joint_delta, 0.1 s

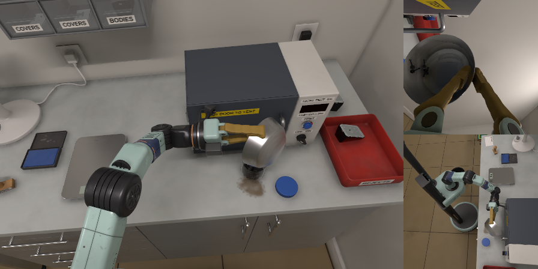R joints 64 54 72 79 -82 -129, 50 -477 1126, -78 -62 8, -9 24 97, 3. Torso joints 737. Camera -90 -163 1586, 42 -41 -81, -75 -66 -6

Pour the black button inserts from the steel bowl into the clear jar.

R491532488465471483497
